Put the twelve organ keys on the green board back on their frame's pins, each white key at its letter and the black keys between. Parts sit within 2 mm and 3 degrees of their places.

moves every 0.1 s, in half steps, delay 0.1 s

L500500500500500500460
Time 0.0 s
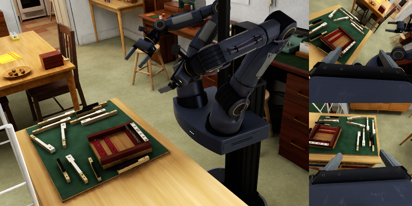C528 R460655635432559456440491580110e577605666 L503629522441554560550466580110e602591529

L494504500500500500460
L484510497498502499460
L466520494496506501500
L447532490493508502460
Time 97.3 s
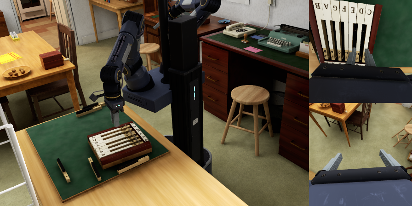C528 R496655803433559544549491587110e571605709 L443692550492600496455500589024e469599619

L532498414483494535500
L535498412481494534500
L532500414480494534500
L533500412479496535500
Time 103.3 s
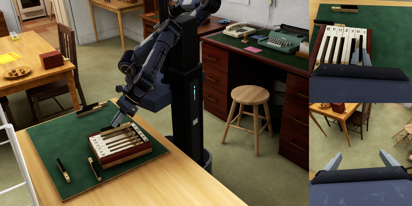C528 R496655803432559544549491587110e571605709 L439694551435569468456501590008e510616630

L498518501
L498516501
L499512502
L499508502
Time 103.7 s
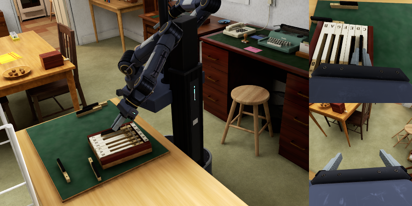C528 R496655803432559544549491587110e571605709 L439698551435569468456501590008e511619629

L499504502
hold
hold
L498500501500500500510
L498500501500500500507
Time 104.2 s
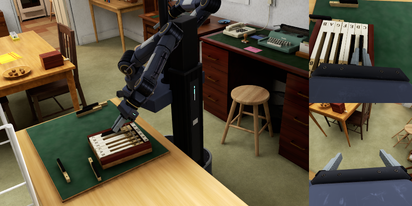C528 R496655803432559544549491587110e571605709 L439699551436569468456501590008e511619628

hold
hold
hold
hold
L500494500
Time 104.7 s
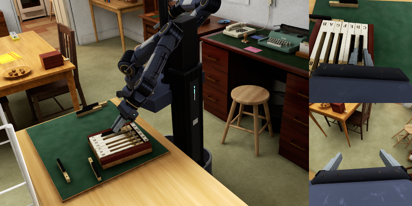C528 R496655803432559544549491587110e571605709 L439699551435569468456501590015e511619628

L500478500
L500458500e497482516
L499436502e493472525
L498424501
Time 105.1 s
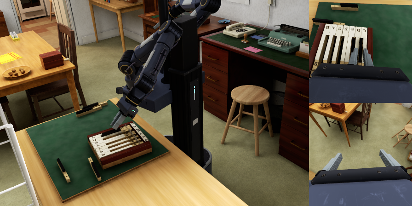C528 R496655803432559545549491587110e571605709 L439693551435569468456500590015e511617630

L498430501
L498448501
L498472501
hold
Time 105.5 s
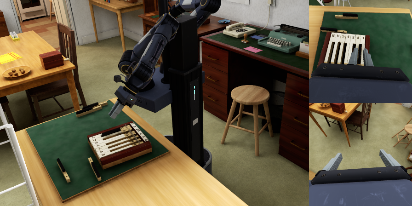C528 R496655803432559544549491587110e571605709 L439680551436570468456501590015e508610635

hold
hold
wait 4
B498500500
B494501500
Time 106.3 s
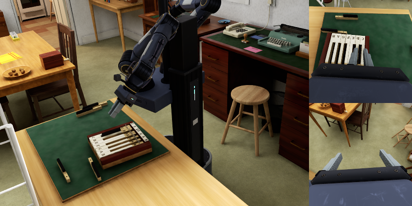C528 R496655803432559544549491587110e571605709 L439680551435569468456500590015e508610635

L500500500 B486503501
B478505502
B471506502
B465508502
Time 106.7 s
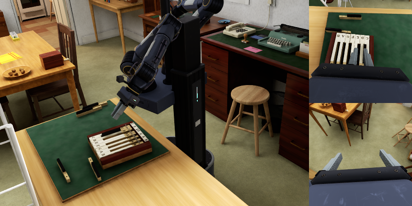C528 R500655797432559544549491587110e574605704 L444680545436569468456501590015e511610631

B458509503
B452510503
B447511503
B443512504
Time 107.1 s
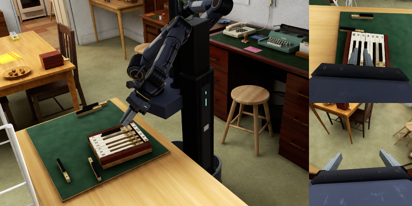C528 R510655782432559544548491587110e584605691 L455680529436569467455501589015e521610617

B437513504
B433514504
B430515504
B429515505
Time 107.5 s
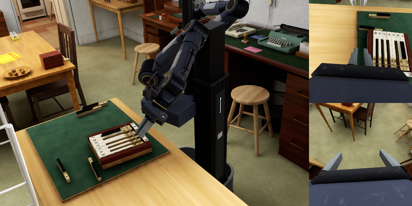C528 R524655760431559543547491588110e599605670 L473680507436569467454501589015e537610596

B428515505
B428515505
B427515505
B428515505
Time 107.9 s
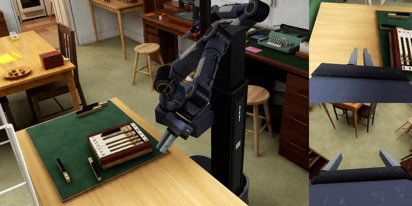C528 R541655734431559542546491588110e617605646 L494680481437569466453501588015e556610571

B430515504
B434514504
B438513504
B439513504
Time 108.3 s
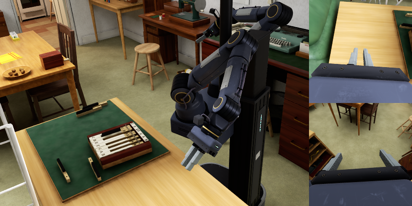C528 R558655710430559541545491589110e635605623 L513680456437569465452500588015e575610547

B444512504
B451510503
B456509503
B462508502
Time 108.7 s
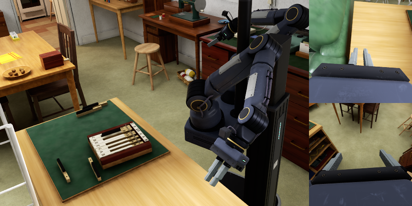C528 R571655692430559540544491589110e650605605 L529680437437569464451500587015e591610528

B469507502
B476505502
B483503501
B490502500
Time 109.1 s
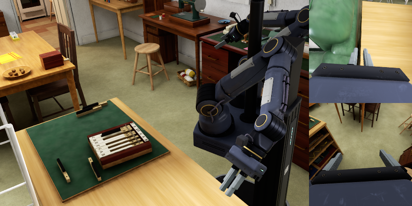C528 R578655682430559540543491590110e658605594 L538680427438569464450500587015e600610517

hold
hold
hold
hold
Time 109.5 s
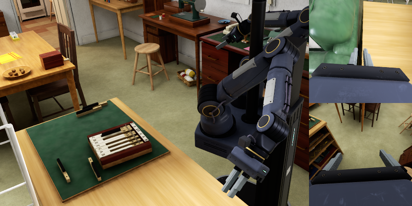C528 R579655681430559540543491590110e660605592 L539680426438569464450501587015e602610515

hold
hold
hold
L489500507500496500507
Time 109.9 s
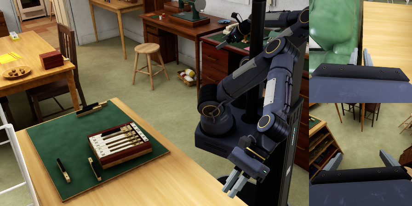C528 R579655681430559540543491590110e660605592 L539680426438569464450500587015e602610515

L477500514500492500500
L458502527500486500500
L440504539500478500500
L422506550501472498500
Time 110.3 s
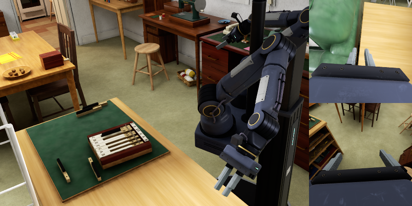C528 R579655681430559540543491590110e660605592 L533681430441569459444500583022e599606516

L412508557501468498500
L409510560500466500500
L412508557500468500500
L419506553500470500500
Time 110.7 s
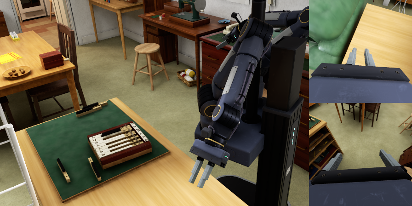C528 R579655681430559540543491590110e660605592 L515682441452570447426500567022e581593521

L427506547500474500500
L437504542500476500500
L443504537500480500500
L451504531499484502500e428492524
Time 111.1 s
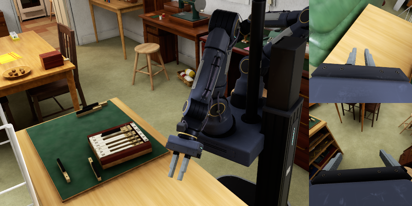C528 R579655681430559540543491590110e660605592 L501684451464570439414501551022e554584528

L453504530499484502500e449498518
L451502531500484500496e461500511
L441504537502480501500
L431504544502476501500
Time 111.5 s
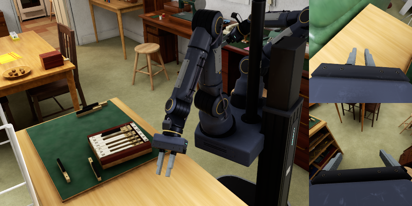C528 R579655681430559540543491590110e660605592 L491685457472570434408501540022e541583532

L422508552502472501500
L414508558502468501500
L411510559502466501500
L411510559502466501500
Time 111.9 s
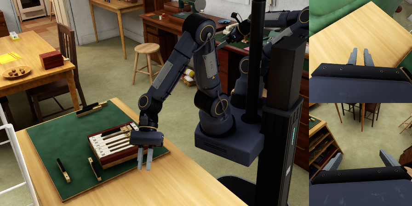C528 R579655681430559540543491590110e660605592 L474687468486571431402501520018e533585525

L409508559499466502500
L412508557499466502500
L412508557500466500500
L412508557500468500500
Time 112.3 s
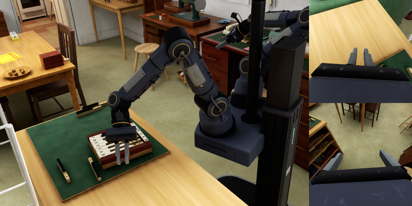C528 R579655681430559540543491590110e660605592 L455689480503571430400500495018e514594516

L409508559500466500500e399568497
L412508557500466500500e402576506
L420512551500470500500
L429516548499474502500
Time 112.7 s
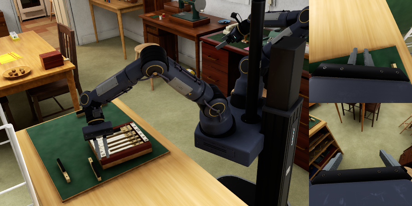C528 R579655681430559540543491590110e660605592 L436691493521572434404501471018e492608516

L445518536499478502500
L465518521499486502500
L482512511
hold
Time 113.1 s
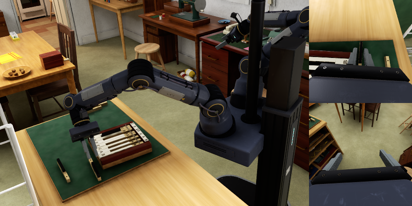C528 R579655681430559540543491590110e660605592 L425695499530572437409500458018e479621521

hold
hold
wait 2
L502496499
L504496499
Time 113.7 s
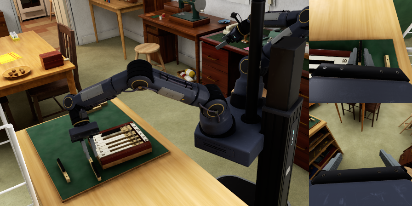C528 R579655681430559540543491590110e660605592 L425695500529572437409500458018e478622521

hold
hold
L501500498
L501508498
L501518498500498500500
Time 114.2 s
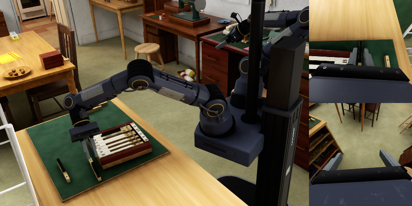C528 R579655681430559540543491590110e660605592 L425695499529572437409500458018e478622521

L501528498
L501534498
L501532498
L502528501502500501500
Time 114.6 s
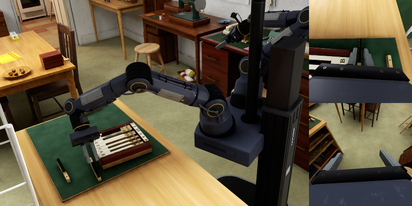C528 R579655681430559540543491590110e660605592 L425701499530572437410500457018e477625521

L502520501
L502510501
L502504501
hold
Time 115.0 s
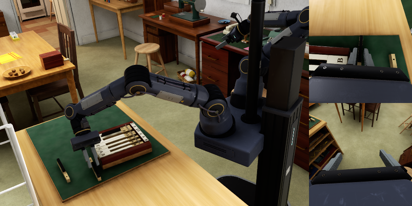C528 R579655681430559540543491590110e660605592 L425706499530572438410500457018e475627520

hold
L502498501500500500481
hold
hold
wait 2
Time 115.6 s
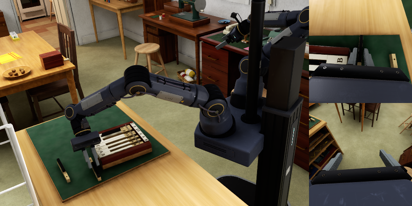C528 R579655681430559540543491590110e660605592 L425706499530572438410500457016e475627520

hold
hold
hold
L502480501
L502460501
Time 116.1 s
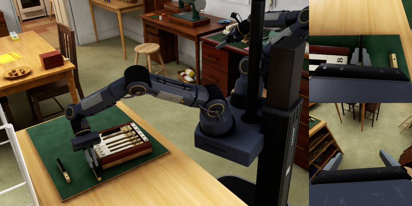C528 R579655681430559540543491590110e660605592 L425706499530572438410500457009e475627520

L503436505500504500500
L506424508500508500500
L509426517500516500500
L512442524500524500500
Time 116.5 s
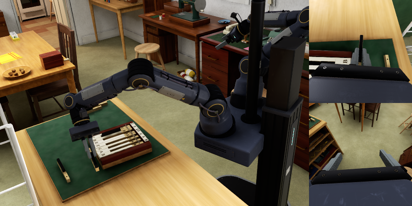C528 R579655681430559540543491590110e660605592 L426693500527572437408500461009e479621521

L513466533500532500500
L514486538500536500500
L515498542500538500500
L515498540500538500500
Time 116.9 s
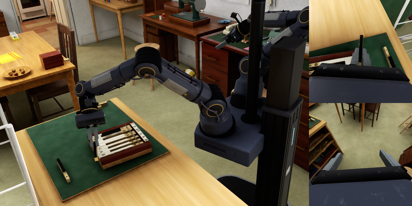C528 R579655681430559540543491590110e660605592 L428687507511572432401500484009e486611522

L517498541500538500500e531472495
L517498541500538500500
L516500538500538500500
L515500540500538500500
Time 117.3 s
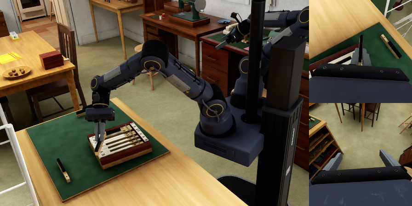C528 R579655681430559540543491590110e660605592 L431687515492572431401500512009e493605522

L515498540500540500500
L515498540500540500500
L515498540502538501500
L515498540502538501500
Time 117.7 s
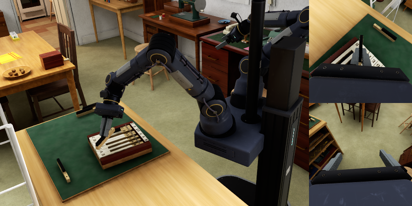C528 R579655681430559540543491590110e660605592 L434687524472572436408500540009e499600522

L515498540500538500500
L516500538500538500500
L516500538501538498500
L515498540500538500500
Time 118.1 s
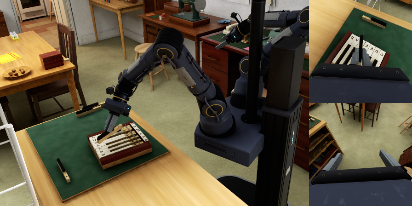C528 R579655681430559540543491590110e660605592 L437687532456572447423500564009e506596522

L515498540500538500500
L514500538500538500500
L512504535500534500500
L512510531502530501500
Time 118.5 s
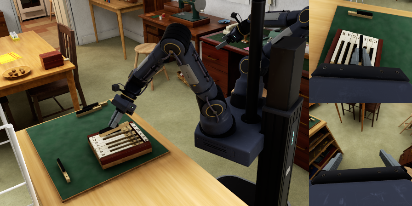C528 R579655681430559540543491590110e660605592 L440687541443572461444500583009e513592521

L510514522502522501500
L507512512500512500500
L503506505500506500500
hold
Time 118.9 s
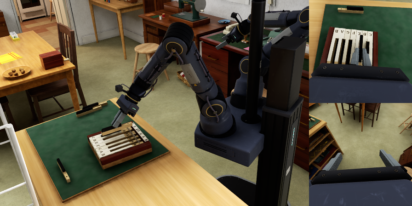C528 R579655681430559540543491590110e660605592 L442689545438572469456500590009e514592521

hold
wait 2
L500500500
L498500499
hold
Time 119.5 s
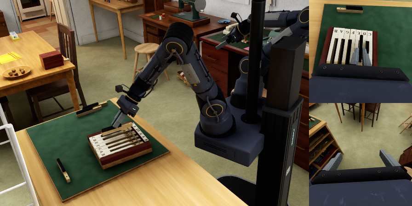C528 R579655681430559540543491590110e660605592 L442690545438572470456500590009e515592521

hold
hold
L504502501498500499500
L506506500
L504510501
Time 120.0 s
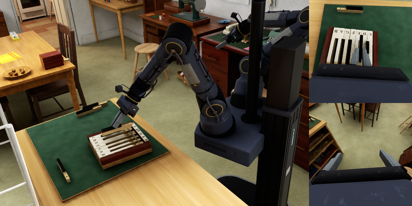C528 R579655681430559540543491590110e660605592 L442690545438572469456500590009e514592521

L502514501
L500516500
L501518498
L501520498
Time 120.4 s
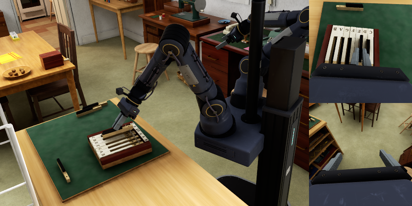C528 R579655681430559540543491590110e660605592 L442693545438572469456500590009e511593521

L502522501500498500500
L502520501
L502518501
L500512500
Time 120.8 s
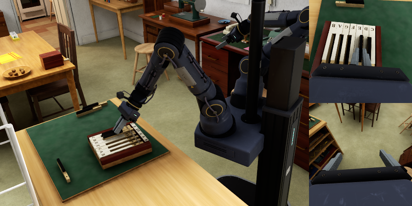C528 R579655681430559540543491590110e660605592 L442698545438572469455500589009e507595522

L500508500
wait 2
L502500501
hold
L502500501500500500510
L500500500500500500507
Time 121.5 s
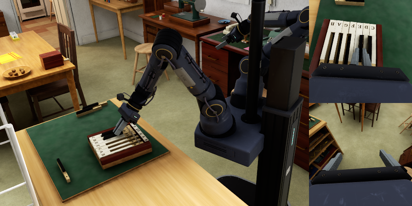C528 R579655681430559540543491590110e660605592 L442699545438572469455500589009e505596522

hold
hold
L500496500
L502488501
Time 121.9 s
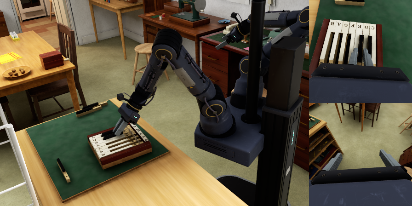C528 R579655681430559540543491590110e660605592 L442700545438572469455500589016e505596522

L502478501
L499470502
L494466507500500500509
L484472520
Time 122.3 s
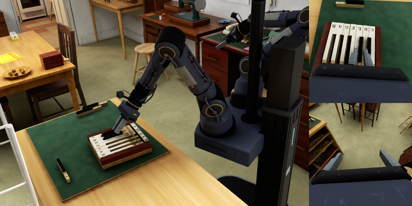C528 R579655681430559540543491590110e660605592 L442696545438572469455500589016e508594522

L472484538500498500500e470514503
L456494558e440530511
L443498573499496502500e424540523
L436498583
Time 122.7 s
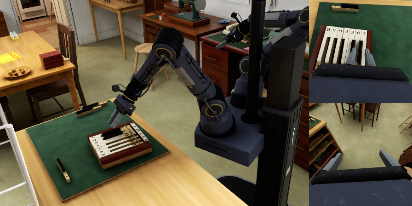C528 R579655681430559540543491590110e660605592 L436692552439572468454500589025e504596523

L432500586499496502500
L432500586
L434500587499498502500
L434498587499498504500
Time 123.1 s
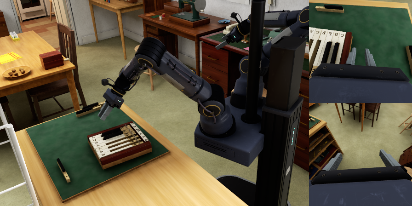C528 R579655681430559540543491590110e660605592 L422692570439572466452501588025e488606532

L434498587499496504500
L435498585e455560568
L432496586499498502500
L433496584499498502500
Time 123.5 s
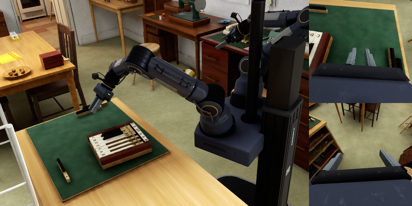C528 R579655681430559540543491590110e660605592 L408692589439571464450501586025e477618547

L436498583501498504500
L439504580501498504500
L447510566499498502500
L463512545499498502500
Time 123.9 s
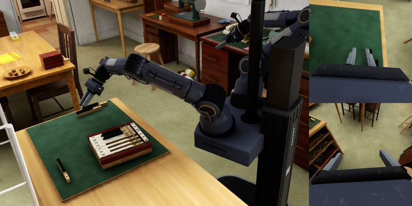C528 R579655681430559540543491590110e660605592 L394693606439570462448501585025e472632565

L477512527
L489506509
hold
hold
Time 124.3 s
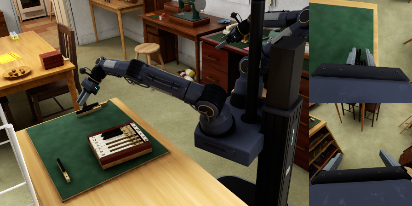C528 R579655681430559540543491590110e660605592 L389695613440570461447501585025e472641575

hold
hold
L499506498
L495518494502500501500
L494528492
